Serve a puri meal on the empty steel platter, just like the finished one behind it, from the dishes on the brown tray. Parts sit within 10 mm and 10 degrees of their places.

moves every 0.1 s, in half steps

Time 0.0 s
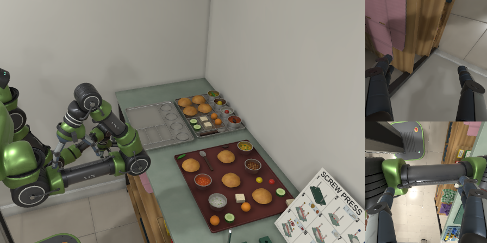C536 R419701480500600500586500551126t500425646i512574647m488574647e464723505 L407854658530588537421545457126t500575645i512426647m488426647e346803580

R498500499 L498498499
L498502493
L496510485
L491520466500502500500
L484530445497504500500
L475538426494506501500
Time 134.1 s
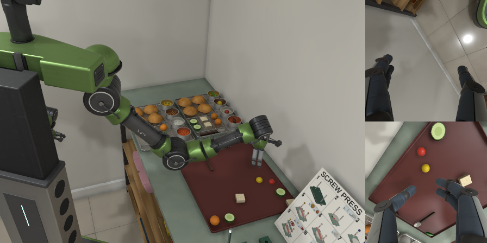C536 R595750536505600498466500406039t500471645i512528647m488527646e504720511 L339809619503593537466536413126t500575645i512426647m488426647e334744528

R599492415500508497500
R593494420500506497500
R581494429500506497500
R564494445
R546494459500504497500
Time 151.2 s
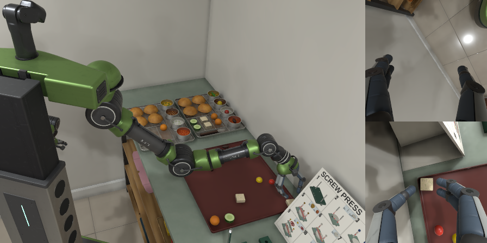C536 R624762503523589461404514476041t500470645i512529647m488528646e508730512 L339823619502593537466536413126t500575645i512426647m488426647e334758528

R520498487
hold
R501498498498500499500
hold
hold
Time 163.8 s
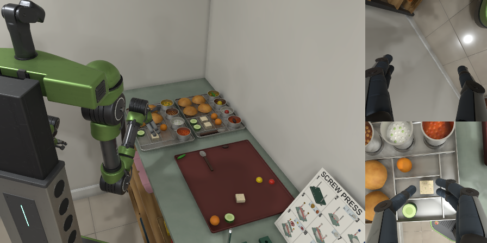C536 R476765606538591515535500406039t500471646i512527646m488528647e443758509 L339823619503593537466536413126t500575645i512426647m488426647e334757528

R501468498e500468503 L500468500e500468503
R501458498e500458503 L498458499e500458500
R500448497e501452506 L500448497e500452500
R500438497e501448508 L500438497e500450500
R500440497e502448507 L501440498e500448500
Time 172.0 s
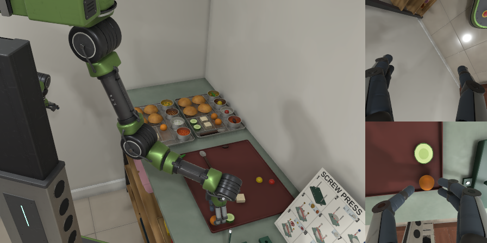C536 R544768476500600500532500405047t500467646i512532647m488531647e472690492 L339761619502593537466536413126t500575645i512426647m488426647e334696528

R497544500
R497532500
R498520499
hold
hold
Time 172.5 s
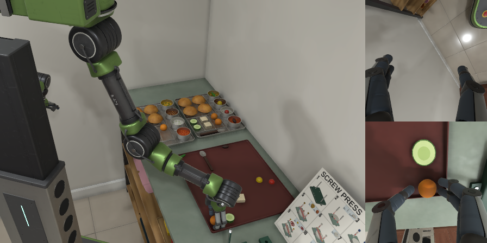C536 R544774476500600501533501405047t500467646i512532646m488532647e475689491 L339761619502593537466536413126t500575645i512426647m488426647e334696528

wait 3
Rt500505500i500495500m500494500
hold
Rt500505500i500495500m500494500
Rt500506500i500495500m500494500
Rt500506500i500495500m500494500
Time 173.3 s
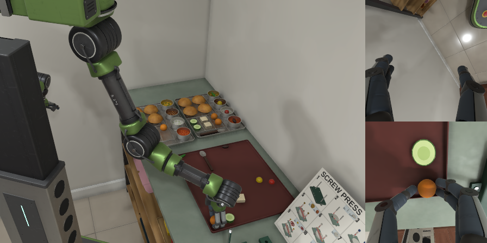C536 R544774476500600500533500405035t500473646i512526646m488525647e475689491 L339761619502593537466536413126t500575645i512426647m488426647e334696528

Rt500506500i500495500m500494500
Rt500500499i500499500m500499499
Rt500503499m500497499
R497494500
R497486500
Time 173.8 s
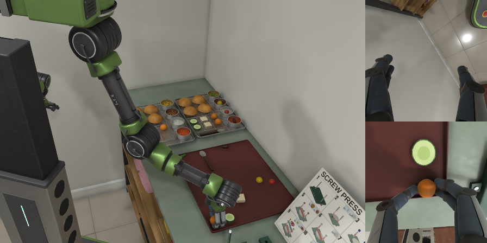C536 R544773476500600500533500405032t500475646i512525647m488523647e474689491 L339761619502593537466536413126t500575645i512426647m488426647e334696528

R495468504i500499499
R493448510500502500500
R486432529500504500500
R477424558500508500500
R465430583500510500500
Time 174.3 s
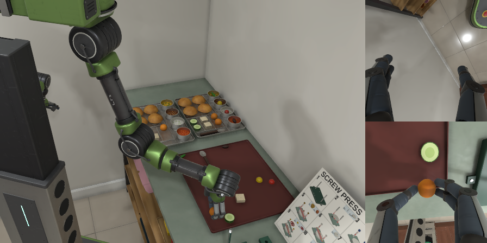C536 R542763481500600500530500405032t500475646i512525646m488523647e468692495 L339761619502593537466536413126t500575645i512426647m488426647e334696528

R457446603500512500500
R452466614502512501500
R450484620502512501500
R450494620503512500500
R450498620501514498500
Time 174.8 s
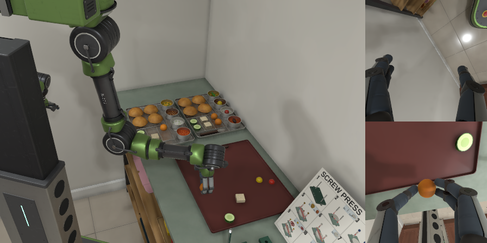C536 R532756505500600500522500402032t500475646i512525646m488523647e452695503 L339761619502593537466536413126t500575645i512426647m488426647e334696528

R451498621503514500500
R450498620503514500500
R450498620503514500500
R450498620503514500500
R452498619502514501500
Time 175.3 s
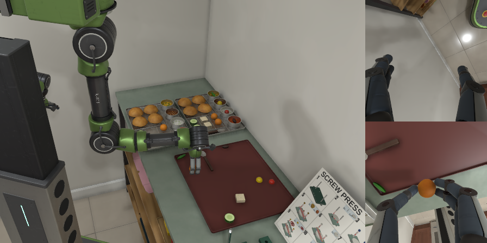C536 R522755532500600500511500401032t500475646i512525646m488523647e438696505 L339761619502593537466536413126t500575645i512426647m488426647e334696528

R452498619502514501500
R452498619501514498500
R450498620501514498500
R451498618503514500500
R452498619503514500500
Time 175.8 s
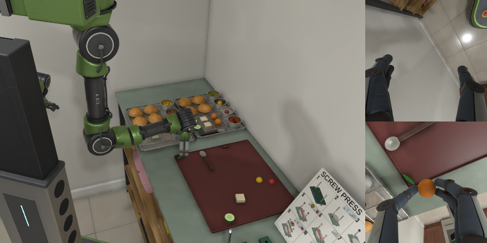C536 R511755558500600500501500400032t500475646i512525646m488523647e435696502 L339761619502593537466536413126t500575645i512426647m488426647e334696528

R452502619503512500500
R454506621503512500500
R452512619503514500500
R452516619503514500500
R452520619500514500500
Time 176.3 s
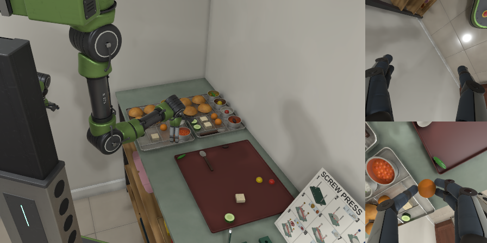C536 R501757584500600500491500400032t500475646i512525646m488523647e441696504 L339761619502593537466536413126t500575645i512426647m488426647e334696528

R452520619500512500500
R456518612503512500500
R461512595503510500500
R469506572503508500500
R478502549502506501500
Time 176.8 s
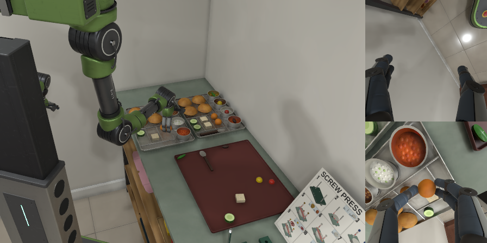C536 R492761607500600500482500402032t500475646i512525646m488523647e447695515 L339761619502593537466536413126t500575645i512426647m488426647e334696528

R487500528
hold
R498498503
hold
hold
hold
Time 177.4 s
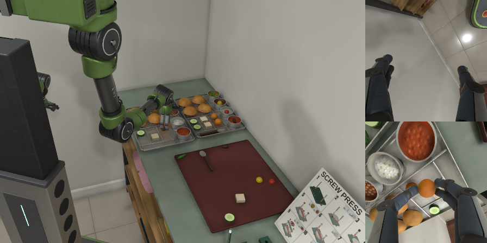C536 R491761611499600501481500402032t500475646i512525646m488523647e448695517 L339761619503593537466536413126t500575645i512426647m488426647e334696528

hold
hold
hold
R500498497
R501498496
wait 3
R500518497
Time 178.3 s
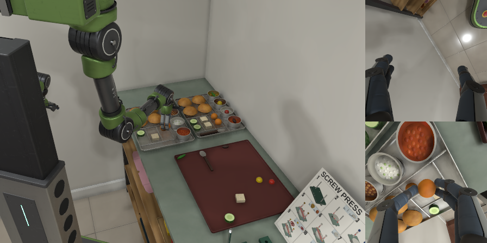C536 R491761611499600501481501402032t500475646i512525646m488523647e448695517 L339761619503593537466536413126t500575645i512426647m488426647e334696528

R500538497498500499500
R500556497
R498560499
R498550499
R498534499
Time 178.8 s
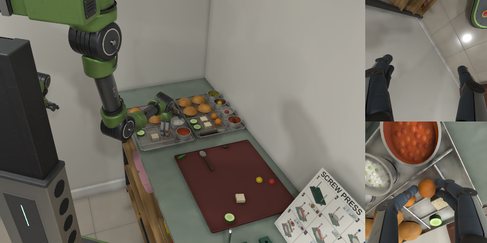C536 R491772611500600500481500402032t500475646i512525646m488523647e449695519 L339761619503593537466536413126t500575645i512426647m488426647e334696528

hold
hold
R501500498
hold
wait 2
R498500499t500502499i500499500
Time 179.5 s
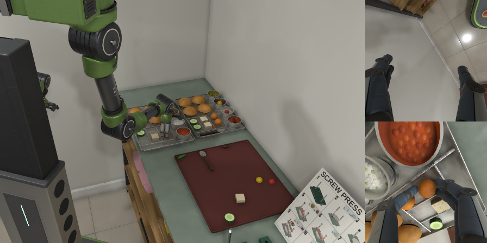C536 R491774611500600500481500402032t500475646i512525646m488523647e449694520 L339761619503593537466536413126t500575645i512426647m488426647e334696528

Rt500501500m500499500
Rt500499500i500501500m500501500
R500498497t500498500i500502500m500502500
R500494497t500497500i500504500m500503500
R500490497i500503500m500503500
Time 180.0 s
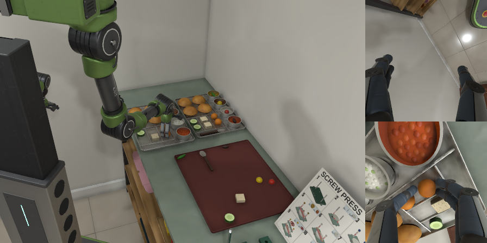C536 R491774611500600500481500402037t500473646i512527646m488526647e449695520 L339761619503593537466536413126t500575645i512426647m488426647e334696528

R498478499t500498500i500501500m500503500
R500466497i500499500
R504444488501502498500m500500499
R512432474501504498500
R527432445500508497500
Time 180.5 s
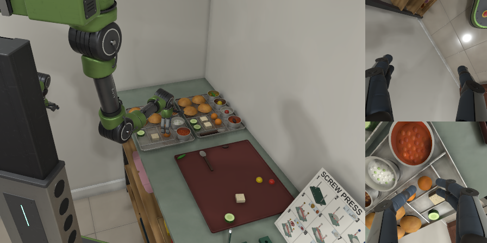C536 R492764608501600501480501402039t500472646i512527646m488527646e448695516 L339761619503593537466536413126t500575645i512426647m488426647e334696528

R541444419498512499500
R551464396498514499500
R557478388500516497500
R558490383498516496500
R559496382498516496500
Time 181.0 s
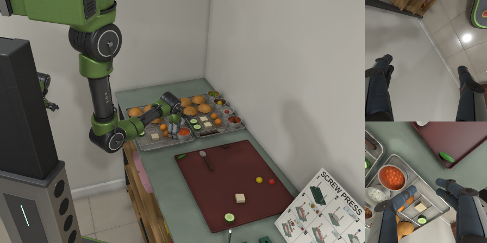C536 R504757586502600500469501405039t500471646i512527646m488527646e442696505 L339761619503593537466536413126t500575645i512426647m488426647e334696528

R558498383498516496500
R558500383498516496500
R560498385496516495500
R558500383496516495500
R560498385496516495500
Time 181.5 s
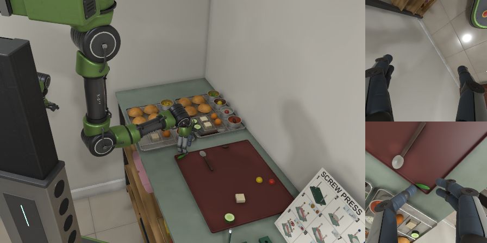C536 R517757561505600498458501409039t500471646i512527646m488527646e434696500 L339761619503593537466536413126t500575645i512426647m488426647e334696528

R558500383497516498500
R561500383498516496500
R559500382498516496500
R561500383498516496500
R558498383495516496500
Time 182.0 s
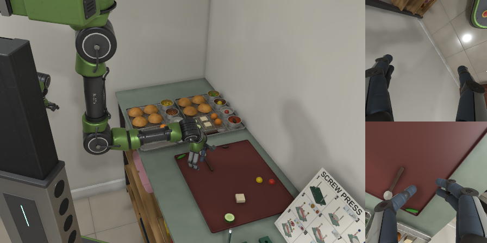C536 R530757536507600497447501415039t500471646i512527646m488527646e433695503 L339761619503593537466536413126t500575645i512426647m488426647e334696528

R558498383495516496500
R558500383495516496500
R560502385497516498500
R560506385497516498500
R560510385497516498500
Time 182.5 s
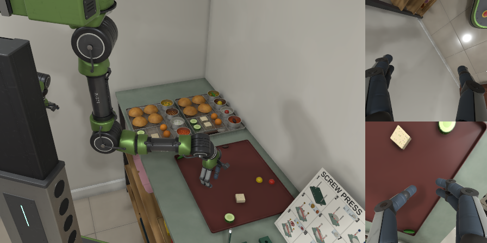C536 R543758511508599494437500422039t500471646i512527646m488527646e441696505 L339761619503593537466536413126t500575645i512426647m488426647e334696528

R558514383495516496500
R558516383495516496500
R556514387498516496500
R550510400498514496500
R541506416497512498500
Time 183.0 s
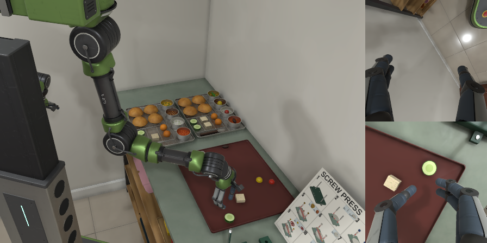C536 R556761488510599491429501430039t500471646i512527646m488527646e454695502 L339761619503593537466536413126t500575645i512426647m488426647e334696528

R530504440497508498500
R517500460498506499500
R508498479
hold
hold
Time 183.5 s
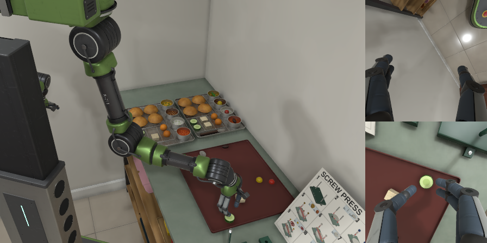C536 R559762481510599490427500432039t500471646i512527646m488527646e459694500 L339761619502593537466536413126t500575645i512426647m488426647e334696528

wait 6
R496500499
hold
hold
R497498500
hold
hold
hold
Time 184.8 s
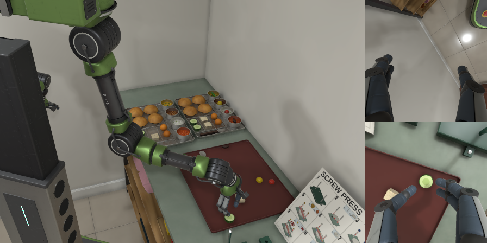C536 R559762481510599490427500432039t500471646i512527646m488527646e459694500 L339761619502593537466536413126t500575645i512426647m488426647e334696528

R498510499t500495499i500505500m500505500
R497524500t500495499
R499542502t500496500
R499552502
R497554500
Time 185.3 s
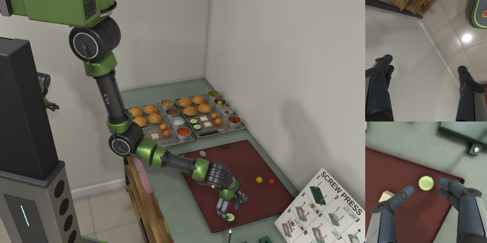C536 R559768481510599490427500432048t500467645i512532646m488532646e460694499 L339761619503593537466536413126t500575645i512426647m488426647e334696528

R498546499
R498532499
R498520499
hold
hold
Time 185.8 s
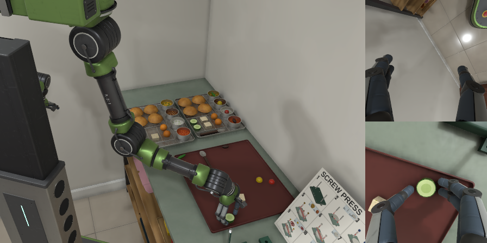C536 R559775481510599490427500432048t500466645i512532646m488532646e462694499 L339761619503593537466536413126t500575645i512426647m488426647e334696528

R498504499500500500500m500501501
hold
hold
Rt500504500i500496500m500497501
Rt500505500m500496501
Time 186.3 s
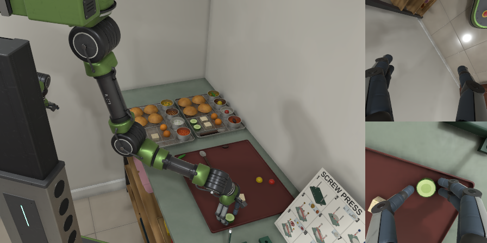C536 R559775481509599490427500432047t500467645i512531646m488532646e462693499 L339761619503593537466536413126t500575645i512426647m488426647e334696528

Rt500505500i500496500
Rt500505500i500496500m500495500
Rt500505500i500496500m500495500
Rt500505500i500496500
Rt500502500i500496500m500501500
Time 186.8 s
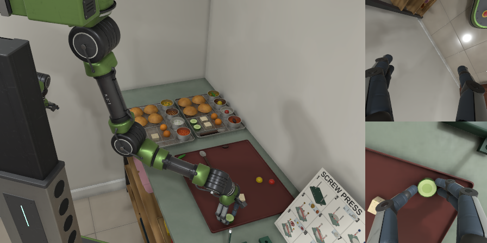C536 R559775481509599490427500432037t500474646i512526646m488530646e462693499 L339761619503593537466536413126t500575645i512426647m488426647e334696528

Rt500502499i500498500m500498500
R497502500
R497494500t500503499m500497500
R497484500i500497499
R495462506500498500500
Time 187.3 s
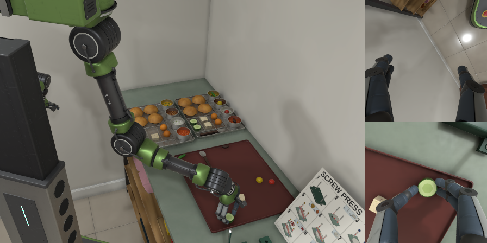C536 R559774481509599490427500432035t500475645i512526647m488528646e462694499 L339761619502593537466536413126t500575645i512426647m488426647e334696528

R488440516500494500500
R473426540500484500500
R457424560500476500500
R443438582500468500500
R435456596500462500500
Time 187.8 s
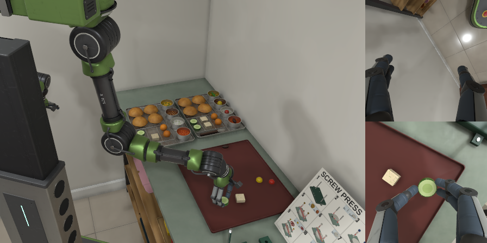C536 R551760493511599491438500422034t500475645i512526646m488528646e452695503 L339761619502593537466536413126t500575645i512426647m488426647e334696528

R430478603500460500500
R429490604502458501500
R426498605502458501500
R426498605502458501500
R424500603502458501500
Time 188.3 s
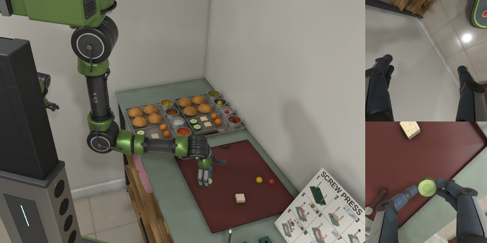C536 R536758516513599494465499406034t500475645i512526646m488528646e438696505 L339761619502593537466536413126t500575645i512426647m488426647e334696528

R423500602503458500500
R421500601503458500500
R421498601502458501500
R421498598502460501500
R419500597502460501500
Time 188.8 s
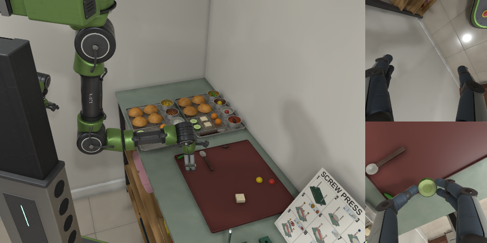C536 R519758539514599499496499400034t500475645i512526646m488528646e428695502 L339761619502593537466536413126t500575645i512426647m488426647e334696528

R418500596502460501500
R417500597502460501500
R415500596502460501500
R415500593502460501500
R415498593503460500500
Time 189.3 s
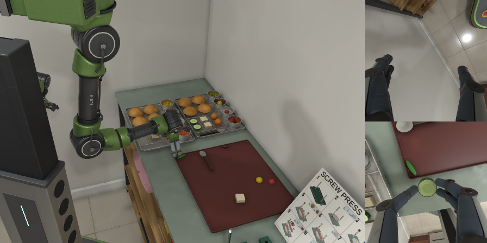C536 R501758560514599503526499403034t500475645i512526646m488528646e425694495 L339761619503593537466536413126t500575645i512426647m488426647e334696528

R413500592503460500500
R411504591502460501500
R411510591502460501500
R411516591502462501500
R410520590502462501500
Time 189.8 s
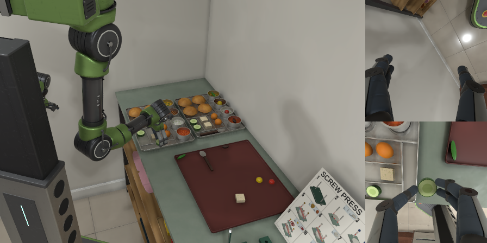C536 R482760580513599506553499415034t500475645i512526646m488528646e432695492 L339761619503593537466536413126t500575645i512426647m488426647e334696528

R410520590502462501500
R412518587502462501500
R421514578502466501500
R435508563500472503500
R452504547502480504500
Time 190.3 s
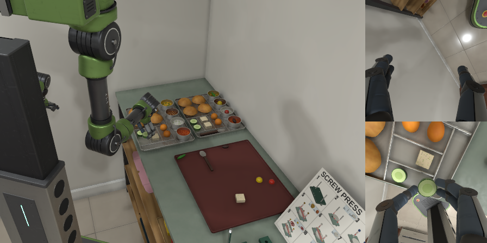C536 R465763597510599509572499431034t500475645i512526646m488528646e439696499 L339761619503593537466536413126t500575645i512426647m488426647e334696528

R468500529502488501500
R482500514502494501500
hold
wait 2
R501498498
hold
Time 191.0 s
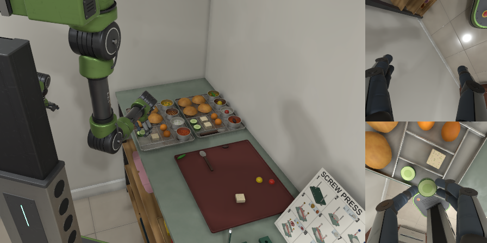C536 R462763600509599510575500434034t500475645i512526646m488528646e441696502 L339761619503593537466536413126t500575645i512426647m488426647e334696528

hold
hold
hold
R502500497
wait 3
R497516500500498500500
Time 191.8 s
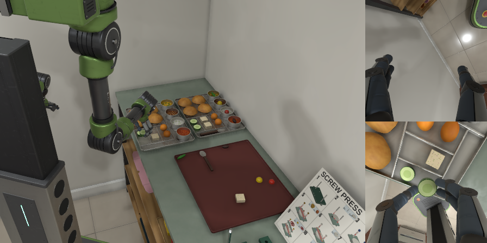C536 R462764600509599510575500434034t500475645i512526646m488528646e441696502 L339761619503593537466536413126t500575645i512426647m488426647e334696528

R495534504
R495550504
R497554500
R498546499
R498532499
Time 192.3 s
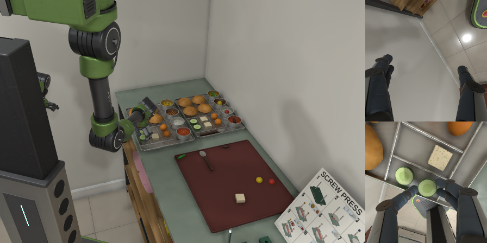C536 R461773600509599510576500435034t500475645i512526646m488528646e441696504 L339761619503593537466536413126t500575645i512426647m488426647e334696528

hold
hold
hold
R500500497t500501500
R500502497i500499500
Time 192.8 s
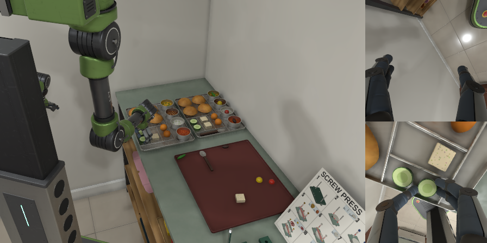C536 R461775600509599510576500435034t500475645i512526646m488528646e442696505 L339761619503593537466536413126t500575645i512426647m488426647e334696528

Rt500499500i500501500m500501500
R501498498t500498500i500502500m500503500
R501496498i500502500
R501492498m500502500
R501486498m500499500
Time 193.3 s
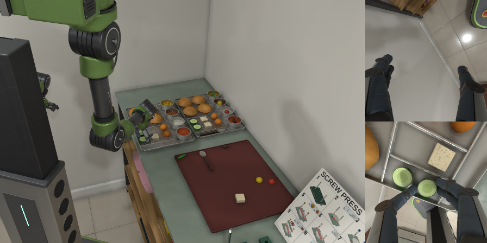C536 R461775600509599510576500435038t500473645i512527646m488530646e442696505 L339761619503593537466536413126t500575645i512426647m488426647e334696528

R500482497t500498500m500498500
R500476497
R498472499t500498500
R498478499m500500501
hold
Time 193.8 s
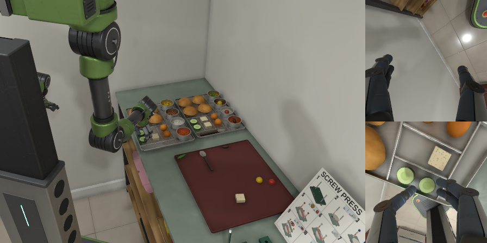C536 R461770600509599510576500435040t500471645i512528646m488528646e441696504 L339761619503593537466536413126t500575645i512426647m488426647e334696528

hold
hold
R505482496500498500500t500504500i500496500m500495500
R512466494500496500500t500505500i500495500
R532450484498488499500t500505500m500494500
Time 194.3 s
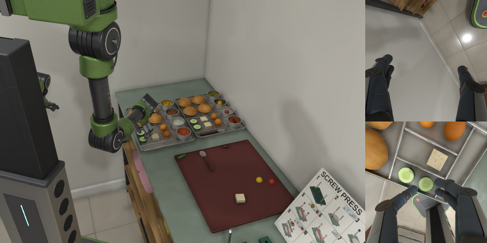C536 R463766600509599510577500436033t500475645i512524646m488525647e441696503 L339761619503593537466536413126t500575645i512426647m488426647e334696528

R553444473495480496500t500505500i500495500m500495500
R582448461494470495500t500502500i500499500m500498500
R601458453490462493500t500503499i500498499m500498499
R614474448490458493500t500501500i500499500
R620488448490454490500t500502500i500498500m500498500
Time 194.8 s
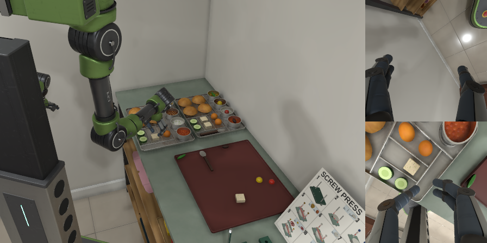C536 R482758591511599508590494457025t500479645i512521646m488520646e443696507 L339761619503593537466536413126t500575645i512426647m488426647e334696528

R621496446490454490500m500498500
R621500443491454488500t500500501m500500501
R621502443491454488500
R621506443491454488500
R621512443492454487500
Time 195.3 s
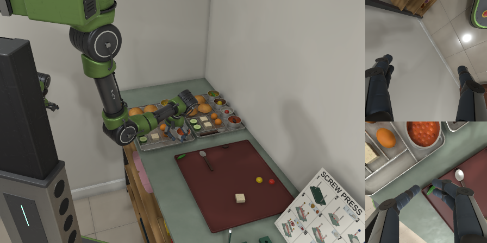C536 R508758579516598507598485490024t500479646i512520646m488520647e452695515 L339761619503593537466536413126t500575645i512426647m488426647e334696528

R619516445495454486500
R618518444495454486500t500500499
R615516444495454486500
R603512450497460488500
R587508458498466489500
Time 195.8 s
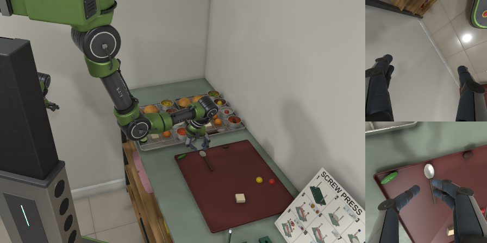C536 R533762568522597512594476523024t500479645i512520646m488520647e464692519 L339761619503593537466536413126t500575645i512426647m488426647e334696528

R561504469499476492500
R540500480498484493500
R518498489498492496500
R506498495
hold
hold
